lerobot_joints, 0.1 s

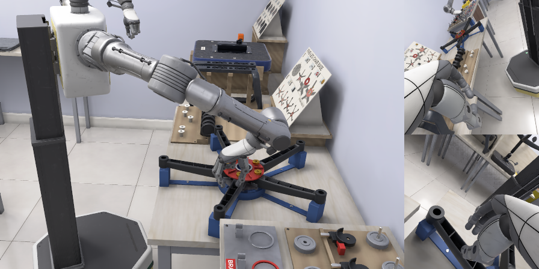R joints 48 91 -80 72 -64 96 12, 386 -606 923, 0 0 -100, -90 44 0, 30, tips 15 27 134, 26 74 135, 7 73 136, -11 46 66. L joints 79 119 -90 103 145 -77 -90, 366 578 1092, 0 0 -100, -17 99 0, 4, tips 17 -36 122, 19 -66 124, 7 -47 80, -11 -43 71. Torso joints 763. Base. Camera -117 -1516 1620, 36 81 -46, 92 -38 4
{"right_j1.pos": 47.7, "right_j2.pos": 90.7, "right_j3.pos": -79.9, "right_j4.pos": 71.6, "right_j5.pos": -63.6, "right_j6.pos": 95.6, "right_j7.pos": 11.5, "right_grip.pos": 29, "right_thumb_x.pos": 14.8, "right_thumb_y.pos": 27.5, "right_thumb_z.pos": 134.0, "right_index_x.pos": 26.1, "right_index_y.pos": 73.8, "right_index_z.pos": 135.3, "right_middle_x.pos": 6.8, "right_middle_y.pos": 73.2, "right_middle_z.pos": 135.6, "right_ring_x.pos": -10.6, "right_ring_y.pos": 45.6, "right_ring_z.pos": 65.7, "left_j1.pos": 79.4, "left_j2.pos": 119.0, "left_j3.pos": -90.3, "left_j4.pos": 103.2, "left_j5.pos": 144.9, "left_j6.pos": -76.6, "left_j7.pos": -90.3, "left_grip.pos": 4, "left_thumb_x.pos": 17.3, "left_thumb_y.pos": -36.1, "left_thumb_z.pos": 122.3, "left_index_x.pos": 18.6, "left_index_y.pos": -65.7, "left_index_z.pos": 123.7, "left_middle_x.pos": 7.2, "left_middle_y.pos": -46.9, "left_middle_z.pos": 80.0, "left_ring_x.pos": -10.8, "left_ring_y.pos": -43.1, "left_ring_z.pos": 71.3, "t1.pos": 763.3, "forward.pos": 0.0, "left.pos": 0.0, "turn_left.pos": 0.0}

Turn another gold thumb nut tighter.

{"right_j1.pos": 51.9, "right_j2.pos": 86.0, "right_j3.pos": -79.1, "right_j4.pos": 73.3, "right_j5.pos": -68.6, "right_j6.pos": 98.5, "right_j7.pos": 11.4, "right_grip.pos": 29, "right_thumb_x.pos": 15.0, "right_thumb_y.pos": 27.5, "right_thumb_z.pos": 134.1, "right_index_x.pos": 26.4, "right_index_y.pos": 73.7, "right_index_z.pos": 135.3, "right_middle_x.pos": 6.4, "right_middle_y.pos": 72.7, "right_middle_z.pos": 135.3, "right_ring_x.pos": -10.6, "right_ring_y.pos": 44.1, "right_ring_z.pos": 70.3, "left_j1.pos": 79.4, "left_j2.pos": 119.1, "left_j3.pos": -90.3, "left_j4.pos": 103.2, "left_j5.pos": 145.0, "left_j6.pos": -76.6, "left_j7.pos": -90.4, "left_grip.pos": 4, "left_thumb_x.pos": 17.1, "left_thumb_y.pos": -36.0, "left_thumb_z.pos": 122.3, "left_index_x.pos": 18.3, "left_index_y.pos": -65.3, "left_index_z.pos": 123.6, "left_middle_x.pos": 7.1, "left_middle_y.pos": -47.0, "left_middle_z.pos": 80.3, "left_ring_x.pos": -10.8, "left_ring_y.pos": -43.3, "left_ring_z.pos": 71.0, "t1.pos": 763.3, "forward.pos": 0.0, "left.pos": 0.1, "turn_left.pos": 0.0}
